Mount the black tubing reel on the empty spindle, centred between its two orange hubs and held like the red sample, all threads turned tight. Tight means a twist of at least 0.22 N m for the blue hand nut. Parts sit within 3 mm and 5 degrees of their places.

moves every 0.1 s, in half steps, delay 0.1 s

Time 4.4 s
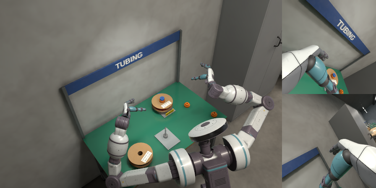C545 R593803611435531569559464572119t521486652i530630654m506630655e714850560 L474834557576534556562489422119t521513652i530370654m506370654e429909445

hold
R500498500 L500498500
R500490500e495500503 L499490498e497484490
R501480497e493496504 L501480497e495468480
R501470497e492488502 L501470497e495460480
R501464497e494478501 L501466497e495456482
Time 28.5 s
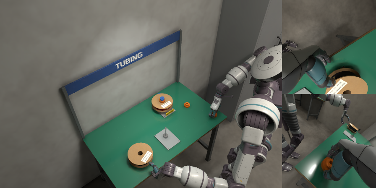C545 R642928606501600500433501425047t522523653i534591654m509591654e744819675 L497917469444538574478407530062t522483653i534401654m509401654e631891418

R499496498t501521496i499488498m500489497
R496478497500504504500
R493456495502508508500
R484432490505512513500
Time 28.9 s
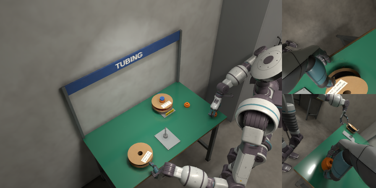C545 R641925606499600501432500427047t521524653i534590654m509591654e744819675 L497917470444538574478407530062t522483653i534401654m509401654e631891418

R473416482504516516500
R455416473502516517500
R436428467501514515500
R422442461499512512500
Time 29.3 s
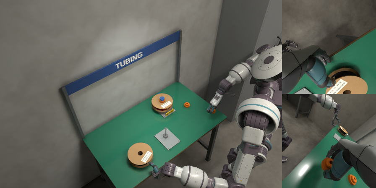C545 R634908602488599504425494434047t521524653i534590654m509591654e748814675 L497917469444537574478407530062t522483653i534401654m509401654e631890418

R414450459496512511500
R411456458496512511500
R413456457496512511500
R412456455496512511500e421566491
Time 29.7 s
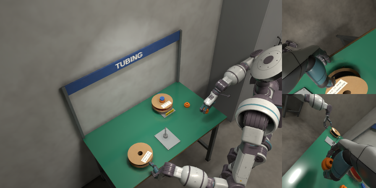C545 R613897592481598503419486443047t521524653i534590654m509591654e733830675 L497917470444538574478407530062t522483653i534401654m509401654e631891418

R412458455496512511500
R409462454497512508500
R409466454496512506500
R408468455496514506500
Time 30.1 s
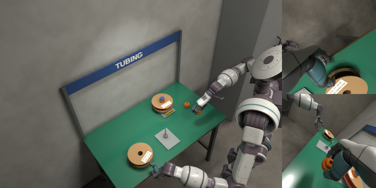C545 R593888582476597502415480451047t521524653i534590654m509591654e714845671 L497917469444538574478407530062t522483653i534401654m509401654e631891418

R407472453497516504500
R404476452496518500500
R402482453496518497500e382552448
R401490451495520496500e381544442
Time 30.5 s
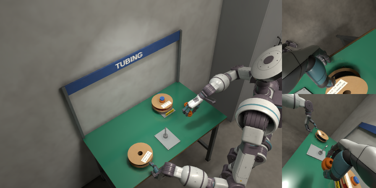C545 R575883574476597502410478461047t521524653i534590654m509591654e696855664 L497917469444538574478407530062t522483653i534401654m509401654e631891418

R401496451495522494500e382540435
R401502451495524491500e382536427
R400506452496524488500e384528422
R400510452495522487500t503521496i498489498m500490498e388516420
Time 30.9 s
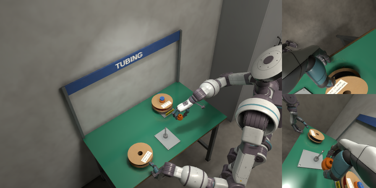C545 R552883563484599501403484480047t521524653i534590654m509591654e664865646 L497917469444538574478407530062t522483653i534401654m509401654e631891418

R400514452496520484500e392506420
R405518454498516483500e399496426
R414518459499510485500
R438516471501504488500
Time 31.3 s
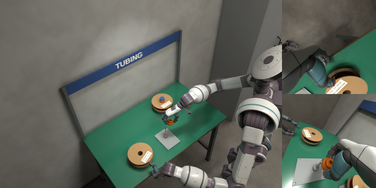C545 R532886553496600500400496492047t523523653i534590655m509591654e643864631 L497918469444538574478407530062t522483653i534401654m509401654e631890418

R462512483501502493500
R480506492501500497500
R491504496499500498500
hold
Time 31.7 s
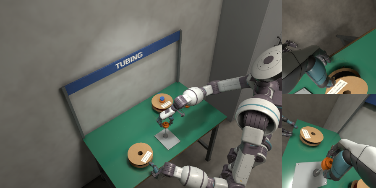C545 R527887551501600500400501493047t523523653i534590655m509591654e637863626 L497917469444538574478407530062t522483653i534401654m509401654e631890418

hold
hold
hold
R500516500
R500530500499500498500
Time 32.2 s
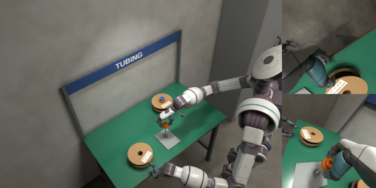C545 R526888551500600500400500493047t523523653i534590655m509591654e637863625 L497917469444538574478407530062t522483653i534401654m509401654e631890418

R501536502
R499526503t501521496
R499518503
R500512500
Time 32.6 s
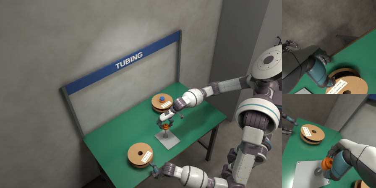C545 R527894551502600499400502493047t523523653i534590655m509591654e639865625 L497917469444538574478407530062t522483653i534401654m509401654e631890418

R502508499
R502508499
hold
hold
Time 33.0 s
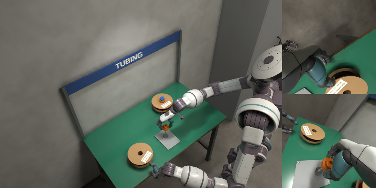C545 R527896551501600499400501493047t522523653i534590655m509591654e640866625 L497917469444538574478407530062t522483653i534401654m509401654e631890418

hold
R500518500
R500538500499500498500
R500554500e512514496
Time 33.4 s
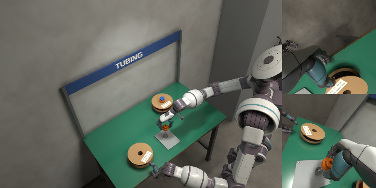C545 R527899551502600499400502493047t522523653i534590655m509591654e641867624 L497917469444538574478407530062t522483653i534401654m509401654e631890418

R500556500e513514495
R500560500e517518494
R500560500e516520492
R502556499e514518493
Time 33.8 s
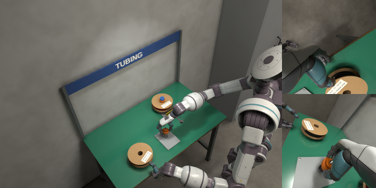C545 R527911551502600499400502493047t522523653i534590655m509591654e643871622 L497917469444538574478407530062t522483653i534401654m509401654e631891418

R500550500
R500536500
R500524500
hold
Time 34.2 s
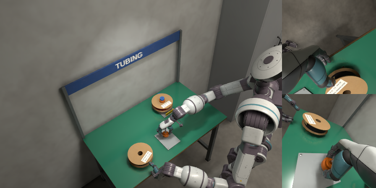C545 R527921551502600499400502492047t522523653i534590655m509591654e645873621 L497917469444538574478407530062t522483653i534401654m509401654e631891418

Rt500521496
R500506500500500500500
hold
Rt500516497i499492498m500493498
R501504502t500505499i500497499m500497499
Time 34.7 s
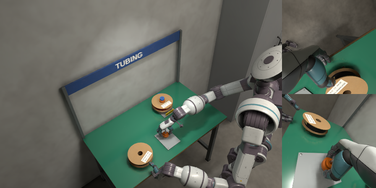C545 R527921551501600499400501493047t522523653i534590654m509591654e645873621 L497918469444538574478407530062t522483653i534401654m509401654e631891418

R501502502t501500500i500501500m500501500
R500500500t500499500
R500494500i500501500m500501500
R500474500t500499500i500501500m500501500
R500450500t500498500i500503500m500503500
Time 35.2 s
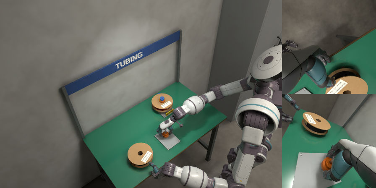C545 R527919551502600499400502492051t522521653i534592654m509593654e645873621 L497918469444538574478407530062t522483653i534401654m509401654e631891418

R500422500t500494500i499507500m500507500
R503404501t500492500i499510500m500509500e478468518
R505394506500502504500t500494500m500507500e481466525
R513396516500506509500
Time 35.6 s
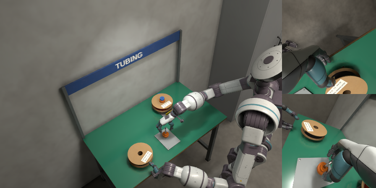C545 R527903551501600499400501493066t522515653i533601654m509601654e642869624 L497917469444537574478407530062t522483653i534401654m509401654e631891418

R532424540499512516500
R546448564501516524500
R558472583501518524500
R563482589501518520500e596510561
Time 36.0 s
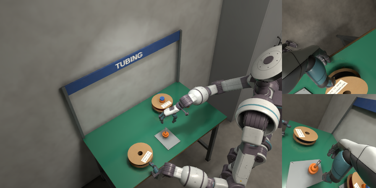C545 R534887561486599500401486502069t522513653i533603654m509603654e649868632 L497918469444537574478407530062t522483653i534401654m509401654e631891418

R563490594503516514500e599502562
R563494594502514513500e599498558
R563498594503516510500e601496552
R564498595503516510500e599490549
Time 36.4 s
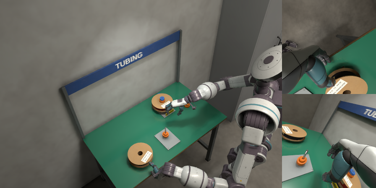C545 R547885580475597503404475513069t522513653i533603654m509603654e670869644 L497918469444538574478407530062t522483653i534401654m509401654e631890418

R561496594501516506500e595484546
R561504594501518502500e591482541 L499502503
R561504594500518500500e584478538 L486504516
R561504593499520498500e581472535 L474508529499500498500
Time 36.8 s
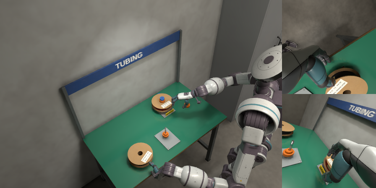C545 R562884603472596507408471526069t522513653i533603654m509603654e695865656 L496918471444537574478407530062t522483653i534401654m509401654e630891419

R559506594497522495500 L468508539
R557508594498522492500 L467502541
R556520593496520488500 L471506540
R554528589495520487500e557462525 L472502537
